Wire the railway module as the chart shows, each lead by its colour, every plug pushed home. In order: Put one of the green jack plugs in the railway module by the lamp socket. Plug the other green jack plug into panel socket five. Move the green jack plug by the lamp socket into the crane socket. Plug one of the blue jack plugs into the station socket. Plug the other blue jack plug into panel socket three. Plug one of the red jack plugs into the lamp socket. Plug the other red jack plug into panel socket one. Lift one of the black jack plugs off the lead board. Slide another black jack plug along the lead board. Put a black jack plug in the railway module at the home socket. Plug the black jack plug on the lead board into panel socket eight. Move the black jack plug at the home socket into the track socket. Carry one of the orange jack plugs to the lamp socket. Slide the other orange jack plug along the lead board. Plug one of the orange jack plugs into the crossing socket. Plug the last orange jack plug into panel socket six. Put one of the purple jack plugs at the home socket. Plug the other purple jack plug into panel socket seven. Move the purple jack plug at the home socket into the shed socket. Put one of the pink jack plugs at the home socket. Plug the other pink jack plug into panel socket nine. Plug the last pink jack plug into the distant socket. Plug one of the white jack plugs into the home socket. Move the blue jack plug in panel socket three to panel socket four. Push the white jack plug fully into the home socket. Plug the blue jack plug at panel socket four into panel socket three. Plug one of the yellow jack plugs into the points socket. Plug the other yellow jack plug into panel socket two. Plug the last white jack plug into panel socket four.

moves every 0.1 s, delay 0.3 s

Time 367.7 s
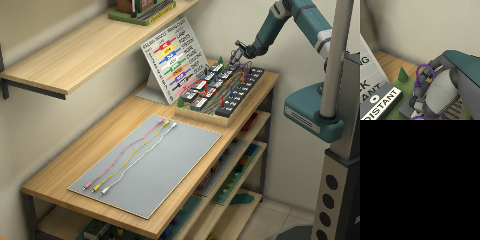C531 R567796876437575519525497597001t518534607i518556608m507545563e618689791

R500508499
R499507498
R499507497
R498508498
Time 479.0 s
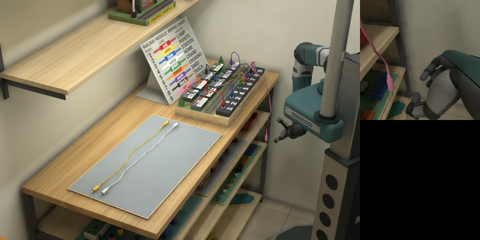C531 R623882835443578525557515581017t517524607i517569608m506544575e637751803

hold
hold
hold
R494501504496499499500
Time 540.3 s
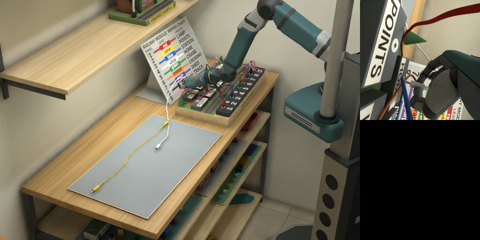C531 R513793808473557578404492473001t517535606i520556609m506545563e588683759

hold
hold
hold
hold
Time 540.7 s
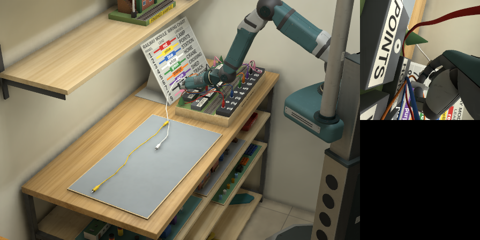C531 R513794808473557578404492473001t517535606i520556609m506545563e588684759

R501499500
R500497500
R499497500500500501500
R499499500
R499501500
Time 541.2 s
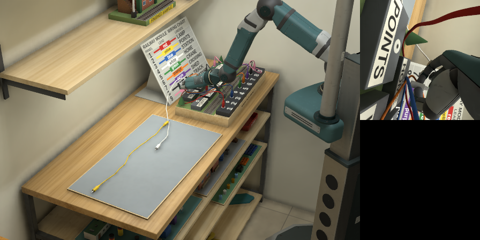C531 R513794808473557578404492473001t517535606i520556609m506545563e588683759

R499502500
R500503500
R500503500
hold
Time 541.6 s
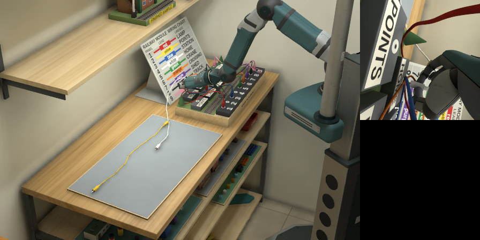C531 R512794808473557578404492473001t517535606i520556609m506545563e588684759

R501502500
R501502500
hold
hold
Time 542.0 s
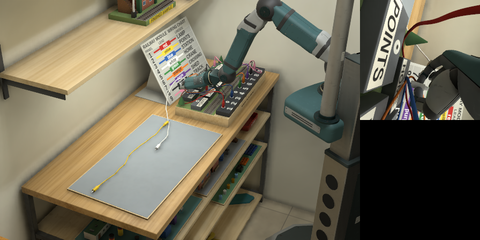C531 R512794808473557578404491473001t517535606i520556609m506545563e587684759

R501499500
R501497501
R500498502
R499499502
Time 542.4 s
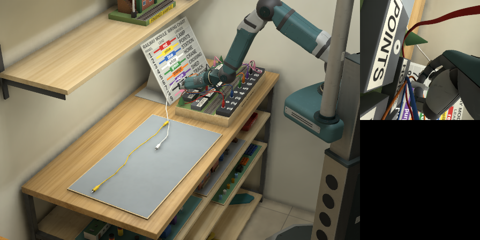C531 R512794808473557578404491473001t517535606i520556609m506545563e588684759

R499501501
R500502500
R500503500
R500503500
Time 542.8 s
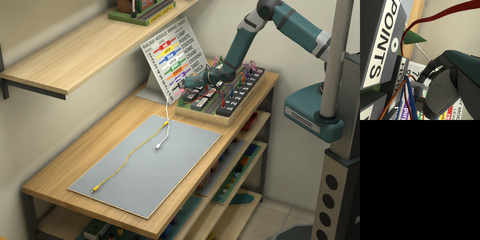C531 R512794809473557578404492473001t517535606i520556609m506545563e588684759

hold
hold
hold
R501502499496501499500t502512493i501487492m500500501
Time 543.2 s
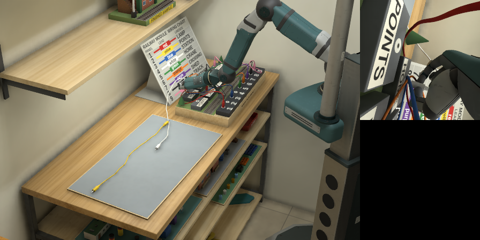C531 R512794809473557578404491473001t517535606i520556609m506545563e587684759

R502503498492503498500t503519489i503482487
R502504498492503498500t504520488i503481486
R501506499495502499500i503482487
R501507500497501499500i504482488m500500499
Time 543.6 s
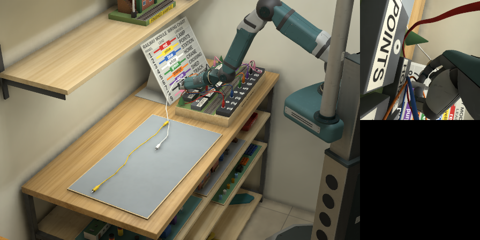C531 R512795808476562574403491476000t516535606i519555608m506545564e588684759

R501508500
R501507500
hold
R500506499
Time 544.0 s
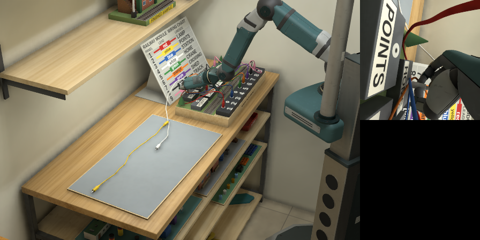C531 R513796808477565573403491477000t516535606i519555607m507545563e588684759

R500504499
hold
hold
hold
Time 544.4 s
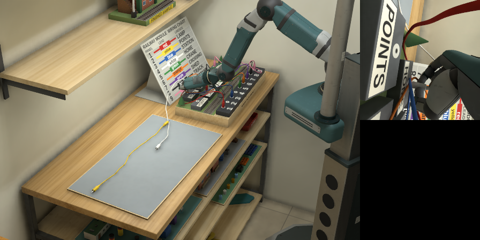C531 R513796808477565572403491477000t516535606i519555607m507545563e588684759

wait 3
R500504500497501499500
R500504500495502499500
R501504500496502499500
R501505500498501499500
R502506500
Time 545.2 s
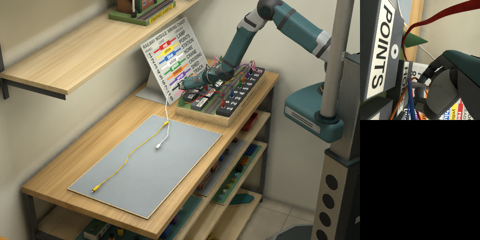C531 R513796808478567571403491479000t515535606i519555607m507545563e588683759

R503508500
R502508500
R501508500
R500508500
